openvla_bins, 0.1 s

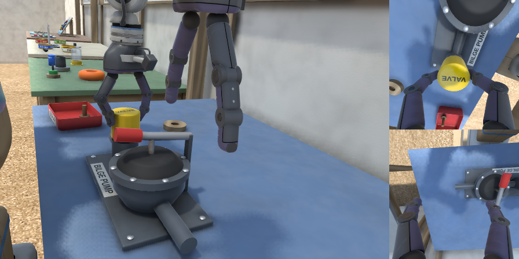R -1 -22 306, -10 93 34, -39 -35 85, 126, tips 0 -74 146, 0 74 147. L -144 -26 597, -10 93 34, -68 19 -71, 51, tips 0 33 145, 0 -34 146. Base. Camera 305, 10 -93 -34

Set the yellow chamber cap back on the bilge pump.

128 128 128 128 128 128 255 128 128 128 128 128 128 128 128 128 128 126 127 72 128 139 133 128 114 137 128 128 128
